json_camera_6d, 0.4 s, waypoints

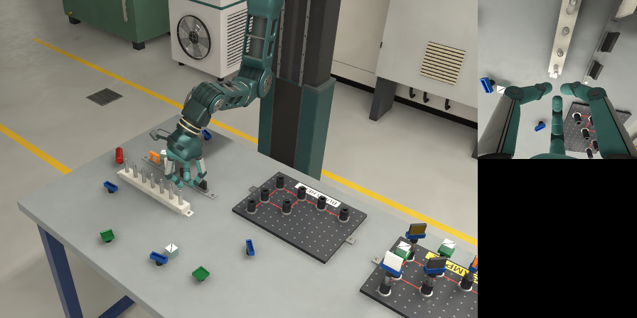R -140 59 1293, -2 81 59, 82 -32 46, 16, tips 0 -19 151, 13 7 150, -13 7 150. Base. Camera 1768, 2 -81 -59
{"arm": {"position": [-0.140, 0.059, 1.293], "rotation": [-0.565, -0.495, 0.660, 0.825, -0.322, 0.465], "gripper": 0.016, "thumb": [0.000, -0.019, 0.151], "index": [0.013, 0.007, 0.150], "middle": [-0.013, 0.007, 0.150]}, "base": [0.000, 0.000, 0.000]}

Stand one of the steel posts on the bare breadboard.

{"arm": {"position": [-0.163, 0.065, 1.304], "rotation": [-0.565, -0.498, 0.658, 0.825, -0.316, 0.469], "gripper": 0.026, "thumb": [0.000, -0.021, 0.152], "index": [0.019, 0.011, 0.153], "middle": [-0.019, 0.011, 0.153]}, "base": [0.000, 0.000, -0.001]}
